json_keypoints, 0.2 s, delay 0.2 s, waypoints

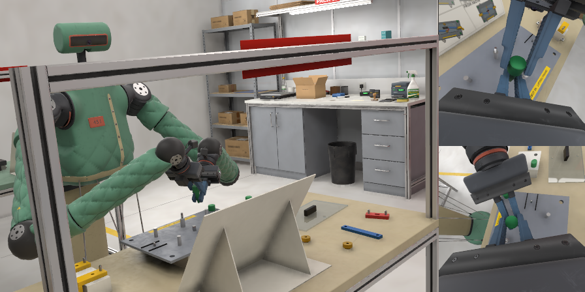R 684 -98 191, -16 67 -72, 98 21 -2, 24. L 682 -90 149, 24 -73 -64, -95 -31 -1, 12. Base. Camera 1702 -1301 616, -59 78 -18, 80 59 -8
{"right": {"points": [702.7, -178.6, 277.4, 662.0, -102.5, 191.2, 705.3, -93.3, 190.3]}, "left": {"points": [652.3, -2.8, 225.8, 666.2, -95.2, 148.7, 697.0, -85.0, 148.9]}, "base": [0.0, 0.0, 0.000]}

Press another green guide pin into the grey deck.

{"right": {"points": [703.1, -179.6, 277.6, 674.2, -100.6, 191.5, 693.7, -96.4, 191.0]}, "left": {"points": [651.9, -2.6, 225.9, 648.8, -100.8, 149.0, 713.7, -79.1, 149.1]}, "base": [0.0, 0.1, 0.000]}
